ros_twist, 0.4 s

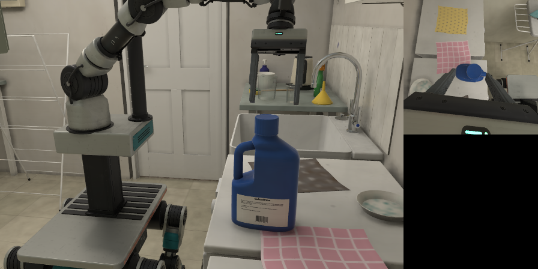R 236 602 328, 42 -5 -91, -12 -99 0, 92. Camera 1060 571 504, -94 -17 -31, -17 99 -2

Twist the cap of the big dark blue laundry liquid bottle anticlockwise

twist: {linear: {x: 0.020, y: -0.028, z: -0.038}, angular: {x: 0.00, y: 0.00, z: -0.02}}
gripper: {position: 0.092}
